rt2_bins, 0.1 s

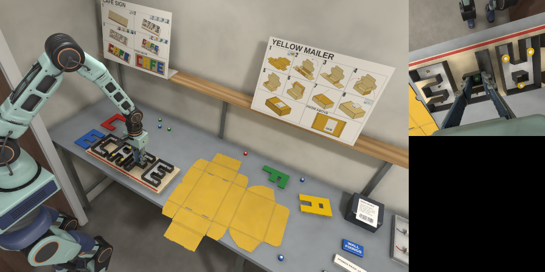R 443 -161 828, 0 0 -100, -1 100 0, 26. Base. Camera -151 -836 1760, 66 36 -66, 52 -85 5

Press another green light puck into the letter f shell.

0 128 128 132 128 128 128 206 128 128 128
